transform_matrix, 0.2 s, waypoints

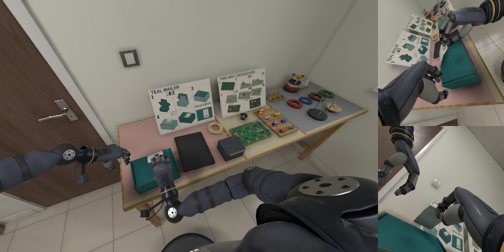R 480 -23 178, 93 -1 -37, 37 0 93, 0, tips 15 39 123, 21 50 125, 5 51 125, -12 47 121, -28 49 109. L 523 125 165, 6 -2 -100, -26 97 -3, 30, tips 15 -25 124, 21 -69 125, 4 -70 125, -13 -70 121, -28 -71 109. Base. Camera 124 -31 736, 63 -27 -72, -40 -92 0
right matrix: 0.015 0.374 0.927 0.480 1.000 -0.005 -0.015 -0.023 -0.001 0.927 -0.374 0.178; gripper: 0.000; thumb: 0.015 0.039 0.123; index: 0.021 0.050 0.125; middle: 0.005 0.051 0.125; ring: -0.012 0.047 0.121; little: -0.028 0.049 0.109
left matrix: -0.965 -0.255 0.063 0.523 -0.257 0.966 -0.017 0.125 -0.056 -0.032 -0.998 0.165; gripper: 0.030; thumb: 0.015 -0.025 0.124; index: 0.021 -0.069 0.125; middle: 0.004 -0.070 0.125; ring: -0.013 -0.070 0.121; little: -0.028 -0.071 0.109
base: 0.000 0.000 0.000

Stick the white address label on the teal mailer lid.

right matrix: 0.014 0.386 0.922 0.480 1.000 -0.008 -0.012 -0.023 0.003 0.923 -0.386 0.179; thumb: 0.017 0.048 0.121; index: 0.020 0.043 0.122; middle: 0.005 0.046 0.123; little: -0.028 0.050 0.109
left matrix: -0.965 -0.256 0.063 0.523 -0.257 0.966 -0.017 0.125 -0.056 -0.032 -0.998 0.165; gripper: 0.029
base: 0.000 0.000 0.001
